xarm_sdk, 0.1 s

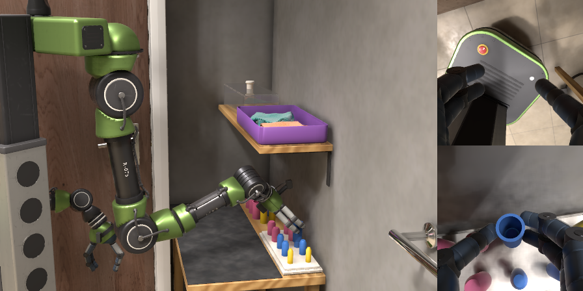R 551 -484 832, 46 -53 -71, -74 -67 2, 23, tips 0 -20 145, 12 19 146, -12 20 146. L 258 60 645, 0 0 -100, 45 -89 0, 56, tips 0 37 145, 12 -36 147, -12 -36 146. Base. Camera -873 -1267 1480, 77 59 -24, 61 -80 0
right.set_servo_cartesian([551.4, -483.5, 831.5, 178.0, -44.9, -46.4])
right.set_gripper_position(153)
right.move_thumb(0.0, -20.5, 144.6)
right.move_index(11.5, 19.1, 146.2)
right.move_middle(-11.5, 19.7, 146.3)
left.set_servo_cartesian([257.9, 60.1, 644.7, 180.0, -0.2, 26.9])
left.set_gripper_position(375)
left.move_thumb(0.0, 36.8, 145.3)
left.move_index(11.5, -35.9, 146.7)
left.move_middle(-11.5, -35.9, 146.4)
base.move(0.0, 0.0, 0.0)

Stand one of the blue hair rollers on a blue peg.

right.set_servo_cartesian([551.1, -483.4, 818.7, 178.0, -44.9, -46.4])
right.set_gripper_position(56)
right.move_thumb(0.0, -14.0, 142.4)
right.move_index(11.5, 13.4, 144.7)
right.move_middle(-11.5, 13.9, 144.6)
left.set_servo_cartesian([258.0, 60.0, 644.7, 179.9, -0.2, 26.9])
left.move_index(11.5, -36.4, 146.8)
left.move_middle(-11.5, -36.2, 146.4)
base.move(0.1, -0.1, 0.0)
